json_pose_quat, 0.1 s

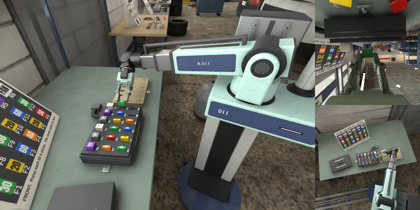R 183 -496 105, 84 35 -42, -38 92 0, 28. Base. Camera 646 -88 537, -71 -35 -62, -44 90 0
{"arm": {"position": [0.183, -0.496, 0.105], "rotation": [0.529, -0.166, 0.826, 0.104], "gripper": 0.028}, "base": [0.000, 0.000, 0.000]}

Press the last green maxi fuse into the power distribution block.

{"arm": {"position": [0.183, -0.496, 0.103], "rotation": [0.528, -0.167, 0.826, 0.104], "gripper": 0.024}}
